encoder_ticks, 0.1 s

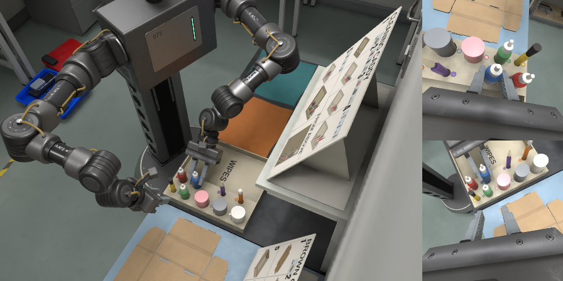R joints 112 60 -114 94 -66 40 -147, 501 -360 175, -7 56 -83, 99 13 0, 36. L joints 87 -5 -107 96 -32 -26 -68, 469 -213 69, 26 -65 -71, -92 -38 1, 29. Torso joints 686. Base. Camera 1125 -572 1253, -50 34 -80, 64 77 -8
3318,2728,749,3117,1300,2508,376,36,3041,1988,829,3135,1680,1757,1273,29,686,0,0,2048

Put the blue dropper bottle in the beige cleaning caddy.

3318,2728,749,3117,1300,2508,376,36,3032,1987,824,3129,1689,1754,1263,26,686,0,0,2048
